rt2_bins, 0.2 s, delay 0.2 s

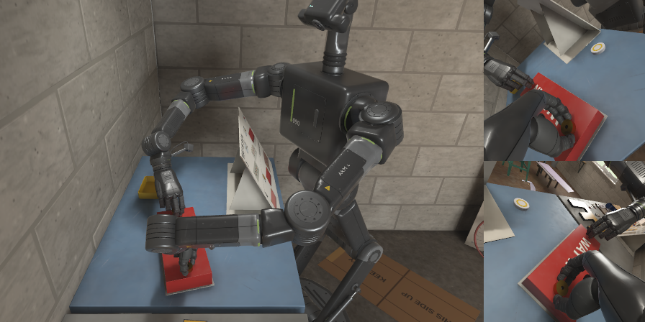R 456 -127 63, 0 0 -100, 0 100 0, 21, tips 15 27 124, 24 64 125, 6 63 125, -10 40 66, -22 39 60. L 506 118 65, 0 0 -100, 57 82 0, 21, tips 14 -28 125, 24 -65 125, 7 -64 125, -10 -40 66, -21 -39 59. Base. Camera 707 760 750, -42 -77 -49, -88 47 3

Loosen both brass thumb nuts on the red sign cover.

0 128 128 128 128 128 199 246 128 129 129 128 127 128 128 127 128 128 128 126 128 129 127 128 129 127 127 127 199 248 129 125 127 127 130 127 128 129 128 128 128 126 128 128 127 128 128 128
